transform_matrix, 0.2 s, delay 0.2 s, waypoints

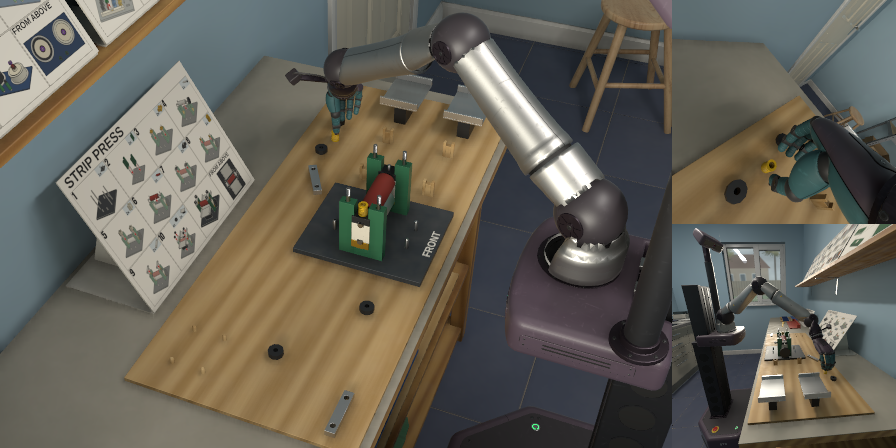R 651 -362 57, 0 0 -100, 35 -94 0, 34, tips 15 23 125, 21 72 126, 4 72 126, -12 72 122, -28 73 110. Base. Camera 15 1202 1237, 28 -70 -66, -93 -38 0
matrix: 0.937 0.350 0.000 0.651 0.350 -0.937 0.005 -0.362 0.002 -0.004 -1.000 0.057; gripper: 0.034; thumb: 0.015 0.023 0.125; index: 0.021 0.072 0.126; middle: 0.004 0.072 0.126; ring: -0.012 0.072 0.122; little: -0.028 0.073 0.110
base: 0.000 0.000 0.000

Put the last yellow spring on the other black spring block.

matrix: 0.936 0.352 -0.002 0.651 0.352 -0.936 0.005 -0.362 0.000 -0.006 -1.000 0.042
